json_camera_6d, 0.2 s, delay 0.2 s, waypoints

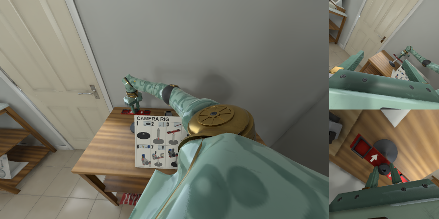R -199 4 762, 0 78 62, -58 51 -63, 30. L -415 333 67, -27 -54 80, 86 -50 -5, 110. Base. Head -63 38. Camera 647, 0 -79 -62
{"right": {"position": [-0.199, 0.004, 0.762], "rotation": [0.813, 0.362, -0.456, -0.582, 0.509, -0.634], "gripper": 0.030}, "left": {"position": [-0.415, 0.333, 0.067], "rotation": [-0.428, -0.675, -0.601, 0.862, -0.504, -0.047], "gripper": 0.110}, "base": [0.000, 0.000, 0.000], "head": [-1.097, 0.668]}

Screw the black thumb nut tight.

{"right": {"position": [-0.198, 0.004, 0.761], "rotation": [0.793, 0.376, -0.480, -0.610, 0.491, -0.622], "gripper": 0.040}, "left": {"position": [-0.414, 0.333, 0.067], "rotation": [-0.427, -0.675, -0.602, 0.863, -0.504, -0.047], "gripper": 0.110}, "base": [0.000, 0.000, -0.001], "head": [-1.095, 0.668]}
